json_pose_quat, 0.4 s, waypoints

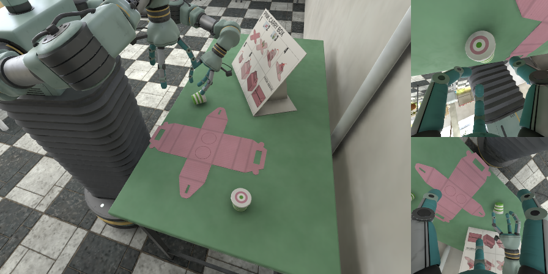R 452 -30 1073, 0 0 -100, 0 100 0, 142, tips 0 -82 147, 71 41 147, -71 41 147. L 495 156 885, -58 -32 -75, 49 -87 0, 63, tips 0 68 147, 22 -13 147, -22 -12 147. Base. Camera 657 -609 1438, -12 64 -76, 99 12 -6
{"right": {"position": [0.452, -0.030, 1.073], "rotation": [0.001, -0.001, -1.000, 0.000], "gripper": 0.142, "thumb": [0.000, -0.082, 0.147], "index": [0.071, 0.041, 0.147], "middle": [-0.071, 0.041, 0.147]}, "left": {"position": [0.495, 0.156, 0.885], "rotation": [0.091, 0.906, 0.234, -0.342], "gripper": 0.063, "thumb": [0.000, 0.068, 0.147], "index": [0.022, -0.013, 0.147], "middle": [-0.022, -0.012, 0.147]}, "base": [0.000, 0.000, 0.000]}

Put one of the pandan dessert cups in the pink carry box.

{"right": {"position": [0.452, -0.030, 1.072]}, "left": {"position": [0.494, 0.153, 0.830], "rotation": [0.084, 0.913, 0.227, -0.328]}}
